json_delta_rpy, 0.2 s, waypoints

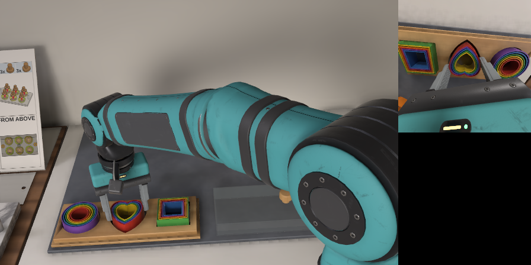R 583 307 45, 0 0 -100, -18 98 0, 67. Camera -168 233 734, 82 -10 -57, -16 -99 -6

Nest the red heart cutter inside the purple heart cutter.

{"arm": {"position": {"x": -0.1, "y": 0.3, "z": -0.6}, "rotation": {"roll": 0.0, "pitch": -0.1, "yaw": 0.0}, "grip": 0.78}}
